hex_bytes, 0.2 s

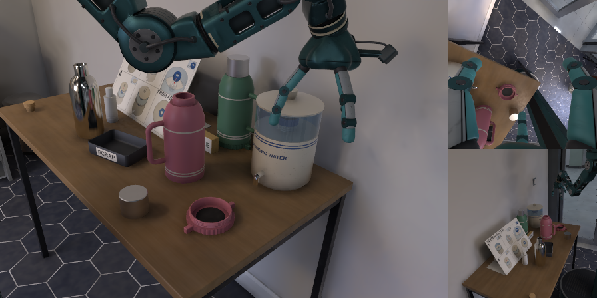R 183 266 591, 1 98 -22, -73 -15 -67, 148, tips 0 -84 153, 73 42 153, -73 42 153. Base. Camera 571, 2 48 87, 100 -4 0

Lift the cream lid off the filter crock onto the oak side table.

7297E07C68AC70C941000800800800800800800800800800800800800
